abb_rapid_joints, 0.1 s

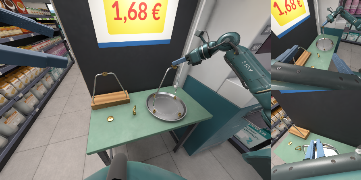R joints 60 59 -29 93 -88 73 -19, 568 -303 338, 60 55 -58, 68 -73 0, 7. L joints 82 50 -18 132 -83 88 10, 342 128 487, 57 -69 -45, -82 -46 -34, 110. Torso joints 345. Base. Camera 115 -13 526, 78 -11 -61, -14 -99 0
T_ROB_R: MoveAbsJ [60.1,58.9,-28.5,93.2,-87.5,73.2,-18.8], vmax, fine, tool0;
T_ROB_R: g_MoveTo 6.5;
T_ROB_L: MoveAbsJ [81.6,49.9,-18.1,132.2,-82.6,87.5,10.4], vmax, fine, tool0;
T_ROB_L: g_MoveTo 110.0;
Set_torso [345.2];
Set_base [0.0,0.0,0.0];

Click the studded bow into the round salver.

T_ROB_R: MoveAbsJ [55.9,61.5,-27.1,94.9,-85.2,71.4,-20.8], vmax, fine, tool0;
T_ROB_R: g_MoveTo 0.0;
T_ROB_L: MoveAbsJ [81.6,50.0,-18.1,132.2,-82.6,87.6,10.4], vmax, fine, tool0;
Set_base [0.0,-0.1,0.0];
